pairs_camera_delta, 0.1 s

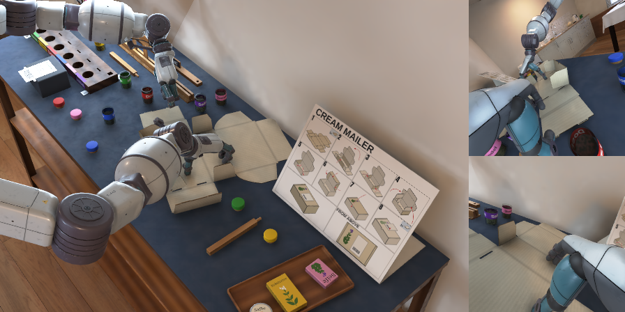R -88 22 1809, -5 57 82, 88 -37 31, 101, tips 21 -4 153, 30 117 155, 6 117 153. L -222 -182 1984, 8 83 55, -33 -50 80, 32, tips 24 -22 137, 24 -94 138, 9 -54 93. Base. Camera 1324, 0 -70 -71

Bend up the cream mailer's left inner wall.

R: position x=-2 y=+14 z=+13 rotation rx=+0.5 ry=+0.1 rz=-0.1 grip=-1 thumb thumb_x=+0 thumb_y=+2 thumb_z=+0 index index_x=+0 index_y=+0 index_z=+0 middle middle_x=+0 middle_y=+0 middle_z=+1 | L: position x=+1 y=+13 z=+14 rotation rx=+0.0 ry=-0.1 rz=+0.2 grip=-1 thumb thumb_x=+0 thumb_y=+0 thumb_z=+0 index index_x=+0 index_y=+0 index_z=+0 middle middle_x=+0 middle_y=+0 middle_z=-1 | base forward=+0 left=+0 turn_left=+0.0
